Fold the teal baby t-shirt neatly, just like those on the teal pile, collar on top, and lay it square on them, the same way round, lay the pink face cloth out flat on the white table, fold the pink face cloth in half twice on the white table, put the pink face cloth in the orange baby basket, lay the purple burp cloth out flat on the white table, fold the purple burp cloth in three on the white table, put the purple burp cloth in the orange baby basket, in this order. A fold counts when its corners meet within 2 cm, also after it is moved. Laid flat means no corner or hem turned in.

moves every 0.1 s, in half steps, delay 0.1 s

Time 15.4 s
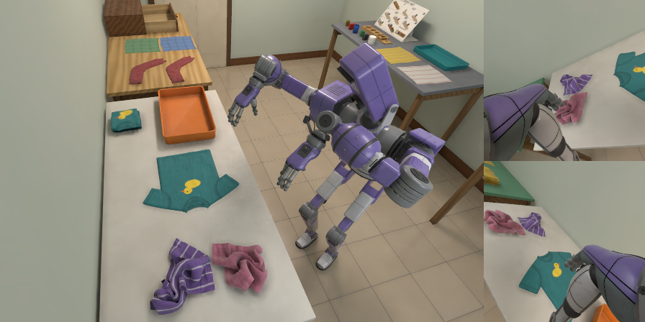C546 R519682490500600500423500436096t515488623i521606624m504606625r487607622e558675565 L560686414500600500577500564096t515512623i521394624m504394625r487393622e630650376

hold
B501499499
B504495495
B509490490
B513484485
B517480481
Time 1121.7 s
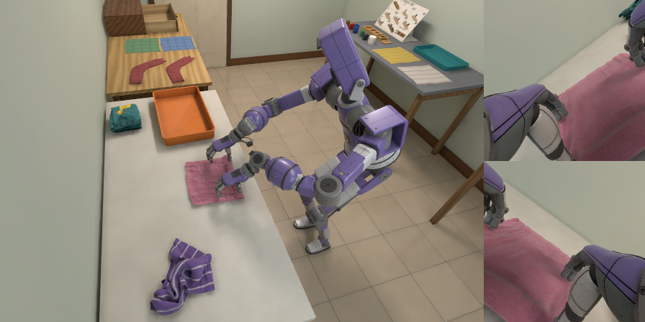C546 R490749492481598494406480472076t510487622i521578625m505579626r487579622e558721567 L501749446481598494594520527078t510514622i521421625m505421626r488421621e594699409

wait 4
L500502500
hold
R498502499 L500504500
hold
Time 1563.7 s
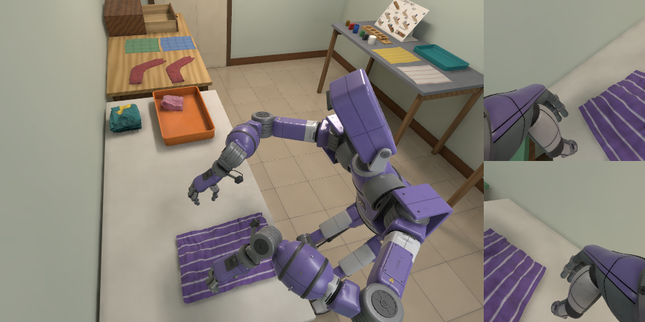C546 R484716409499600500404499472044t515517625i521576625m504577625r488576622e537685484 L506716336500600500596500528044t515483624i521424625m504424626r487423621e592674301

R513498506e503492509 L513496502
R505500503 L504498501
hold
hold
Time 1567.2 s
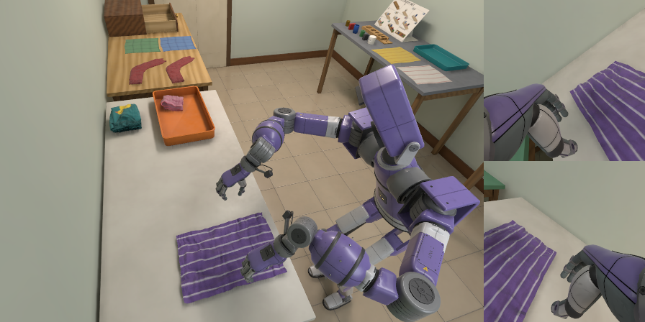C546 R507717414500600500405500470044t515517625i521576625m504577625r488576622e560684491 L528717344500600500595500530044t515483624i521424625m504424626r487423621e616674309

R461532468 L446534503500498500500
R461536468500498500500 L446536503
R460538469 L448540502
R464540472 L453540503501498503500
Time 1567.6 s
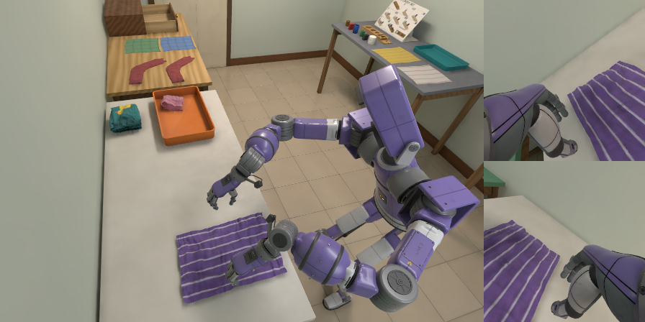C546 R499724408501600500405501469044t515517625i521576625m504577625r488576622e558687483 L517724344501600500595499531044t515483624i521424625m504424626r487423621e608678316

R466542471 L456544502e470516531
R470544473 L458544502
R470546473499498502500 L458546502
R470546476e499510461 L462546504
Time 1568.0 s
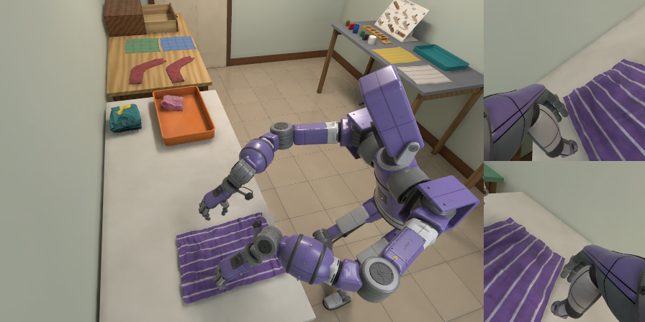C546 R492733402501600500405501469044t515517625i521576625m504577625r488576622e557691474 L508733345500600500595499531044t515483624i521424625m504424626r487423621e602682322

R470552476 L463550505
R474554478 L467556503
R480558480 L471556500
R487552487 L483552501
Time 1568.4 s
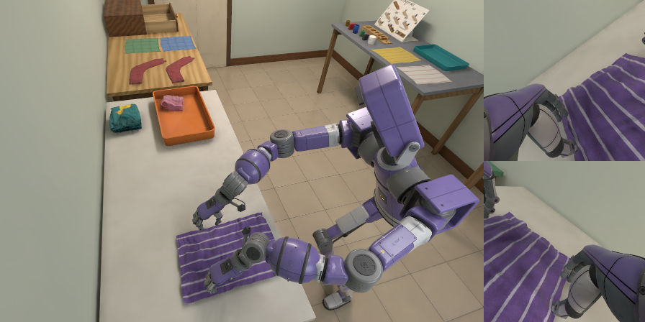C546 R486744397500600500405500468044t515517625i521576625m504577625r488576622e557694465 L500744345501600501595499531044t515483624i521424625m504424626r487423621e596687330

R494546494 L494546501
R498534499 L499536502
R500526500 L500526500
R500514500 L500512500
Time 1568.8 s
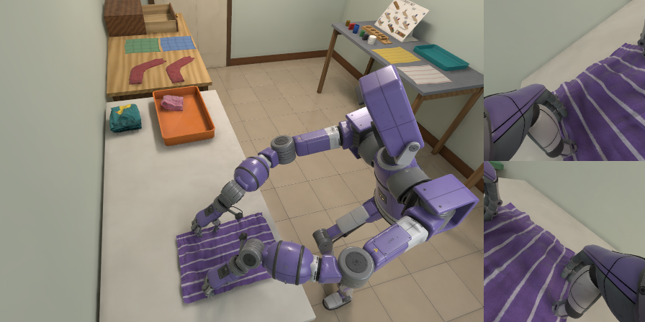C546 R485753396500600500405500468044t515517625i521576625m504577625r488576622e558698460 L499753345500600500595500531044t515483624i521424625m504424626r487423621e595692335

L500504500
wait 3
Lm501499500
R500502500 L500502500
R500504500 L500504500
L500506500
R500504500 L500508500m500499500
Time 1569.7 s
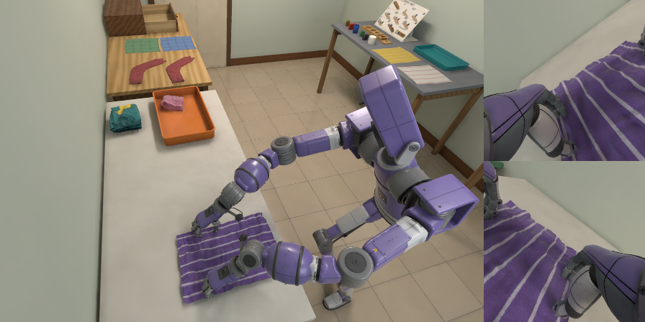C546 R485754396500600500405500468044t515517624i521576625m504577625r488576622e559699460 L499754345500600500595500531044t515483624i521424625m504424625r487423621e595693335

R500506500
Rm500499501 L500508500
Lt500499500
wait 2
Rt500506500i500495500m500495500r500495500 Lt500495500i500504500m500504500r500505500
hold
Ri500495500m500495500r500495500 Li500504500m500504500
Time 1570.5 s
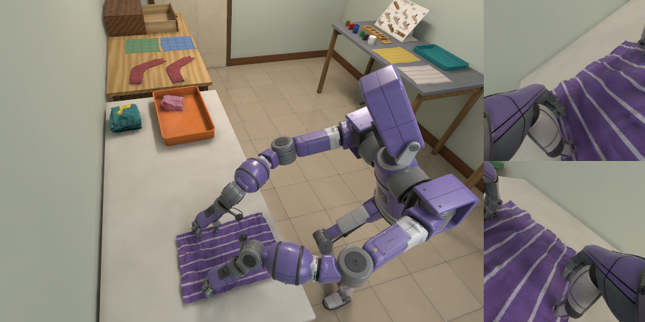C546 R485754396499600500405499468043t515518625i521575625m504576625r488575622e559699460 L499754345500600500595500531044t515483624i521424625m504424625r487424621e594693336

Rt500505500i500495500m500495500r500495500 Lt500495500i500504501m500504501r500505500
Rt500505500i500495500m500495500r500495500 Lt500495500m500504501
Rt500505500i500495500m500495500r500495500 Lt500494500i500505500m500505500r500505500
Rt500506500i500495500m500495500r500495500 Lt500494500i500507500m500506500r500505500
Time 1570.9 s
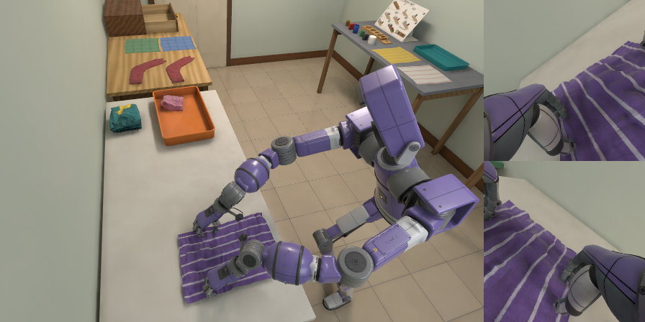C546 R485754396500600500405500468032t515522625i521568625m504569625r488568622e559699460 L499754345500600500595500531035t515479625i521429626m504429626r487431621e594693336

Rt500507500i500495500m500495500r500495500 Lt500494500i500507500m500506500
Rt500507500i500495500m500495500r500495500 Lt500494500i500507500m500505500r500505500
R497504501t500508499i500494500m500495500r500495500 Lt500494500i500508500m500506500r500505500
Rt500508499i500494500m500495500r500495500 Lt500494499i500508499m500506499
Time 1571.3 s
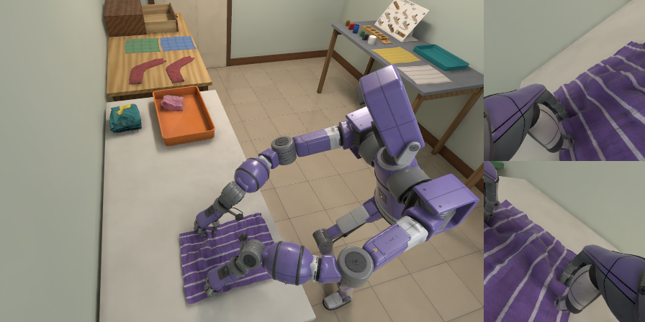C546 R485754396500600500405500468022t515526625i521562626m504563625r488562622e559699460 L499754345499600500595501531023t515473625i521435626m504436626r487436621e595693336

Rt500508499i500494500m500495500r500494500 Lt500493500i500509499m500505500r500505500
R500506500i500494500m500495500r500494500 Lt500494500i500508499m500505500r500505500
Rt500505500i500494500m500495500r500494500 Lt500495500i500507500m500505500r500505500
Rt500505500i500493499m500495500r500494500 Lt500493500i500506500m500505500r500505500
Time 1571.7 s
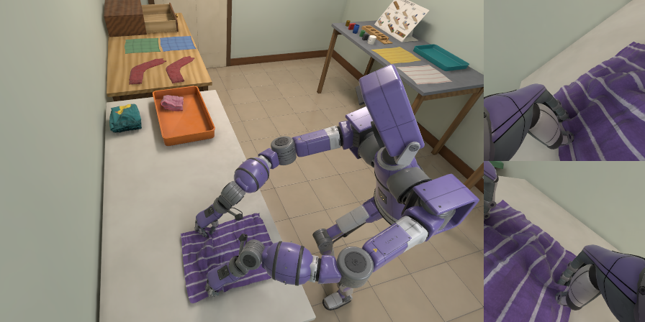C546 R485754396500600500405500468007t515534624i521556626m504557625r488555622e559699460 L499754345499600500595500531009t515467625i521444626m504442625r487442621e595693336

Rt500505500i500493498m500495500r500494500 Lt500493499i499507499m500506500r500505500
Rt500507499i500494498m500494499 Lt500497499i499507498m500506499r500505500
Rt500508499m500494499 L501508498t501489497i499507498m500504498r500506500
Rt501504499i499499500 Lt502475492i499513495m500506497
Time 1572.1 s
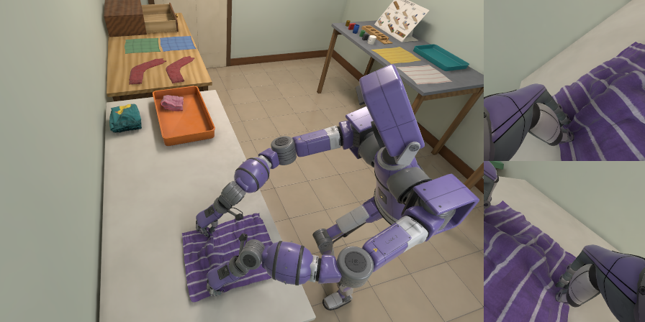C546 R485754396500600499405499468001t514535625i522551626m504552626r487548622e559699460 L499754345500600500595500531004t515467626i521449626m504446626r487448622e594693336

Rt502517495i498492497m500496498 Lt503464485i498518492m500509495
R499506502t504530488i498483493m501493496 L500508500t504462481i497520490m501509495
Rt505538481i498477489m501490494 Lm501508496
Li497521489
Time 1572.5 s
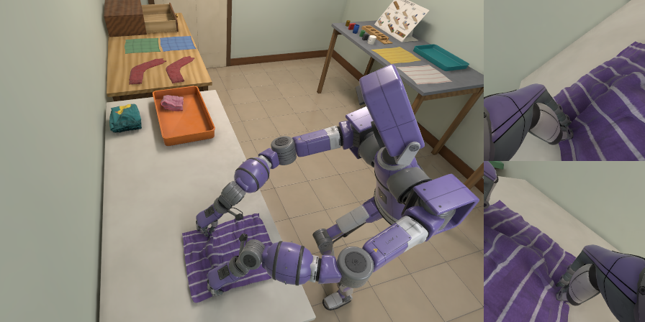C546 R485754396500600499405500468000t514537625i519552626m504550625r487548622e559699460 L499754345500600500595500531000t515463625i522450625m504450624r487453622e595693335

Lt504464482
R500506500
hold
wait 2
R502498501 L501502498
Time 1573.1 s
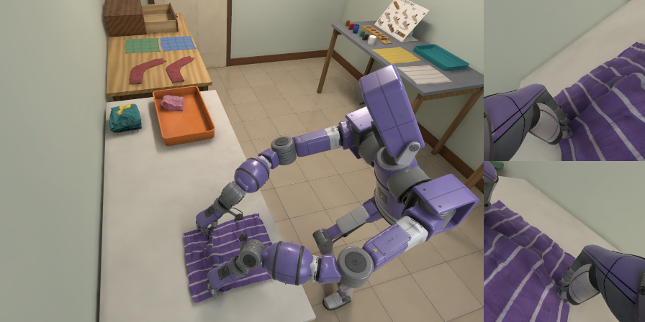C546 R485754396500600500405500468000t514539625i521551626m504550625r488548622e559699460 L499754346500600500595500531000t515462625i521449626m504450624r487453622e595693336

R503490502499500502500 L503494499499498502500
R505484503499502504500 L507486500498498503500
R509478504499502504500t505535482 L511478502497500505500
R512474503498500506500 L512474503497500505500
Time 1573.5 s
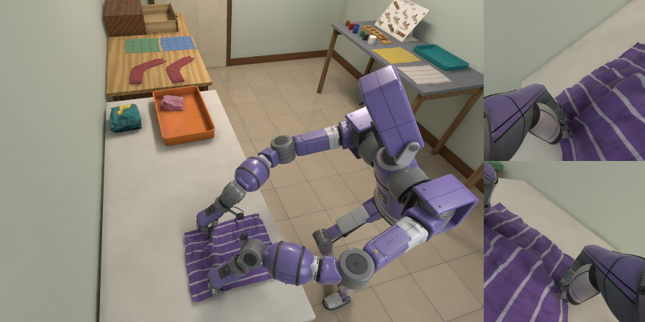C546 R486753397498600499405498469000t514539625i521551626m504550625r487548622e558699462 L499753346499600500595501532000t515461625i521449626m504450624r487453622e595693334

R511472505498500506500 L514474504498500506500
R515474507498500506500 L517472506498500506500
R516474505498500506500 L518474505498500506500
R519474508497500508500 L519474508497500508500
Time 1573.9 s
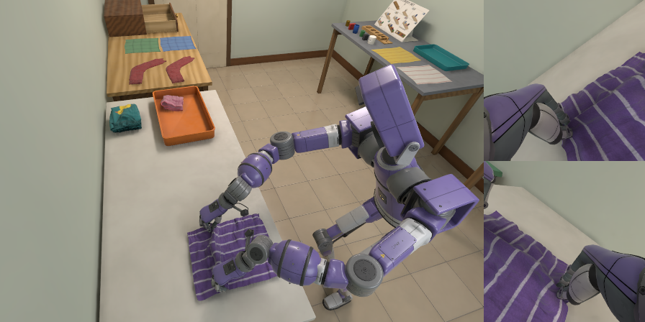C546 R488747397494600498405494469000t514539625i521551626m504550625r488548622e558698468 L502747346494600498595506532000t515461625i521449626m504450624r487453622e599691328

R520474506497500508500 L520476506497500508500
R521478509497500508500 L522476507497500508500
R522478507497500508500 L522478507497500508500
R523480508497500508500 L523478508497500508500
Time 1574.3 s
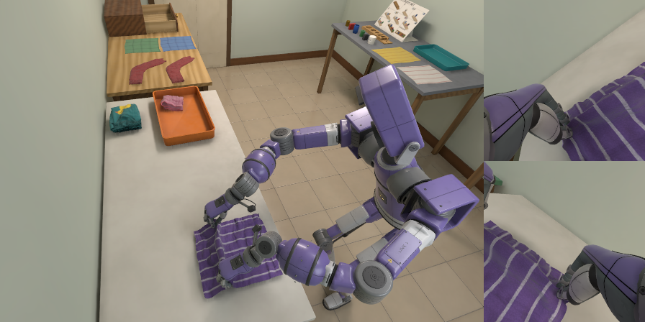C546 R492742399488599496406488469000t514539625i521551626m504550625r488548622e559698474 L506742348488599496594512532000t515461625i521449626m504450624r487453622e602690323

R523480508497500508500 L526480507497500508500e516488479
R523482508497498508500 L527482510497500508500
R525482509497500508500e503494528 L526484507497500508500
R525486509497500508500 L526486507497500508500
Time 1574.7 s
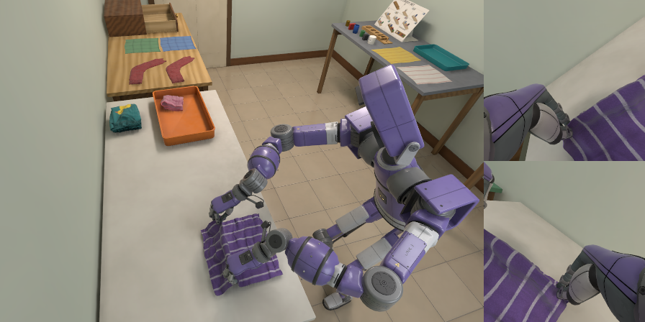C546 R497737400482598494407481469000t514539625i521551626m504550625r488548622e560698480 L511738349482598493593519531000t515461625i521449626m504450624r487453622e606688319

R526486507497500508500 L528486509497500508500
R525488509497500508500 L528488511497500508500
R525488509497500508500i498478489 L528490511497500508500
R525492509497500508500 L528492509497500508500
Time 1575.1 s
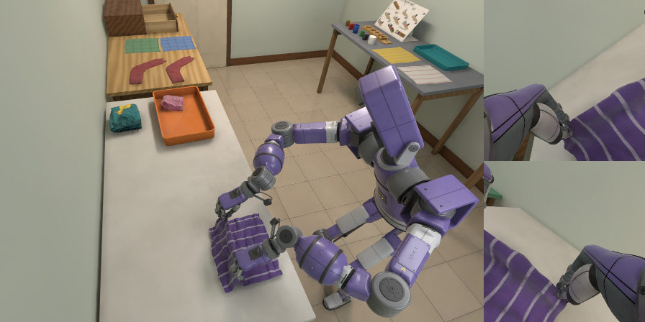C546 R502734402476597492408475470000t514539625i521551626m504550625r488548622e561698485 L517735351476597492592525531000t515461625i521449626m504450624r487453622e610688315

R523494508498500506500 L523492508498500506500
R517496506499500504500 L518496505499500504500
R512496503498500503500 L514498504498500503500
R506500502499500502500
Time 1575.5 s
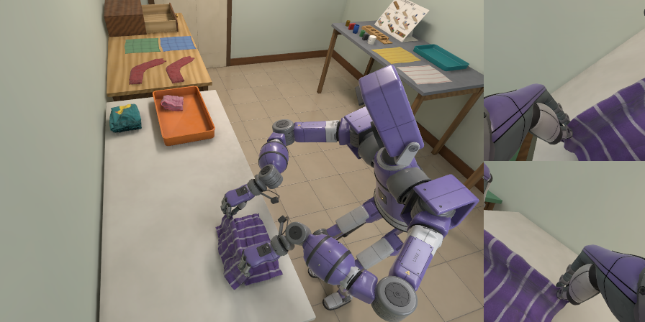C546 R506732404472595491409470470000t514539625i521551626m504550625r488548622e562699489 L522733353472595490590530531000t515461625i521449626m504450624r487453622e613689313

hold
hold
hold
hold
R497500498 L497500501 B499500500
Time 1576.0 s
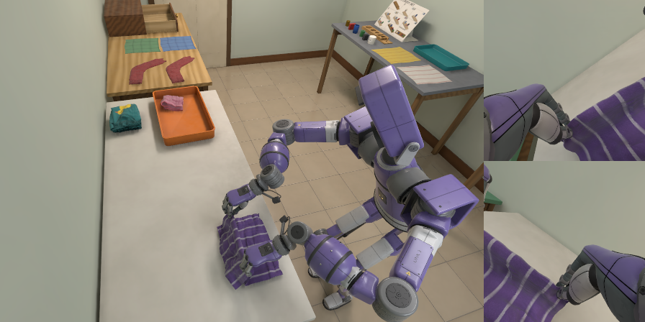C546 R507732404471595490410469470000t514539625i521551626m504550625r488548622e562699490 L522733353471595489590531530000t515461625i521449626m504450624r487453622e613689313

R492500497 L494500498 B497500500
R488498497 L491500496 B495500500
R486498496 L486500496 B492500500
R483500494 L482500495 B490500500
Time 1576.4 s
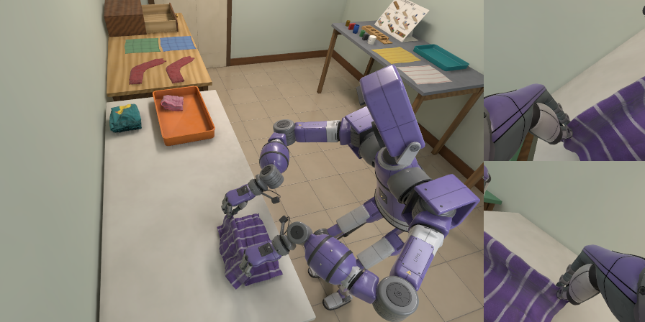C546 R507732404471595491410469470000t514539625i521551626m504550625r488548622e563699489 L522733353471595489590531530000t515461625i521449626m504450624r487453622e614689313

R479500491 L478500493e491492506 B488500500
R475498491 L475498491 B487500500
R472498491 L473498490 B486499499
R470500490 L470500490 B484499499
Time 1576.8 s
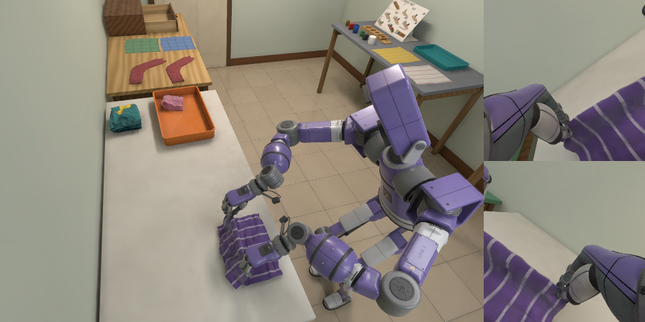C546 R507732404471595491410470470000t514539625i521551626m504550625r488548622e567699488 L522733353471595489590531530000t515461625i521449626m504450624r487453622e616688316

R470500490 L469498492 B484500500
R470500490e491490480 L469500489 B483500500
R472498489 L470500488 B484500500
R469500492 L470500490 B484500500
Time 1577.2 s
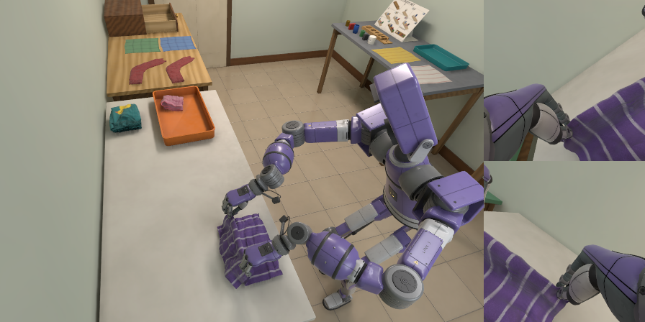C546 R507732404471595491410470470000t514539625i521551626m504550625r488548622e572698486 L522733353471595490590531530000t515461625i521449626m504450624r487453622e620688321

R470500490 L471498493 B485500500
R475500491 L474500493 B486500499
R477500492 L477500492 B488499499
R480500494 L480500494 B489499500
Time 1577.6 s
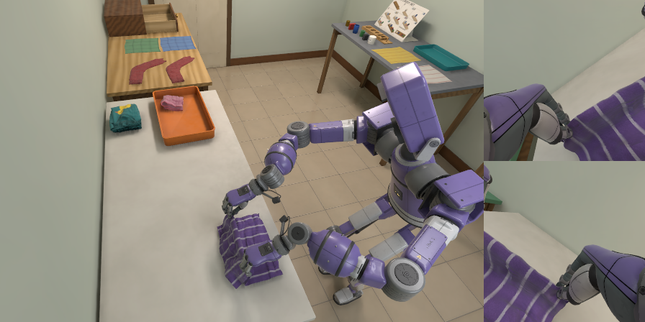C546 R507732404471595491409470470000t514539625i521551626m504550625r488548622e577697484 L522733353471595490590531530000t515461625i521449626m504450624r487453622e623688326

R483500496 L483500494 B491500500
R486500496 L487500494 B493500500
L492500495e495492504 B496500500
R494500498 B498500500
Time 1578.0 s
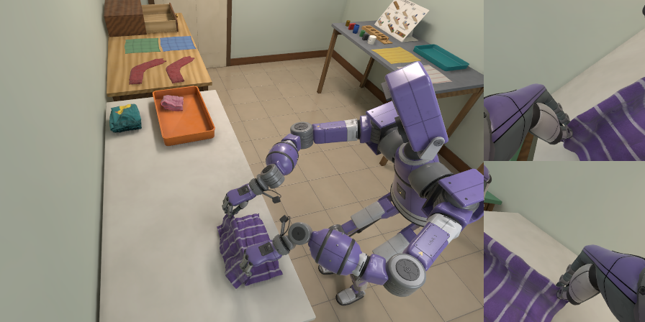C546 R507732404471595491410469470000t514539625i521551626m504550625r488548622e580697482 L523733353471595490590531530000t515461625i521449626m504450624r487453622e625689329

R497502501 L497500501
hold
hold
hold
R506500502499500502500 L506500502499500502500
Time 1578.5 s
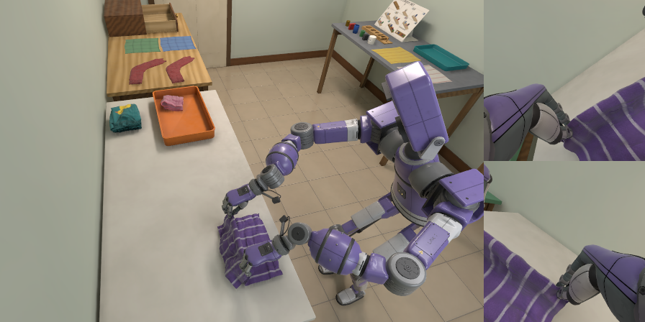C546 R507732404471595491410469470000t514539625i521551626m504550625r488548622e581697482 L522733353471595490590531530000t515461625i521449626m504450624r487453622e625687329

R512502503498500503500 L512502503499500504500
R517504506498500506500 L518504505499500504500
R523506508498500506500 L523506508498500506500
R528508509497500508500 L530506510497500508500
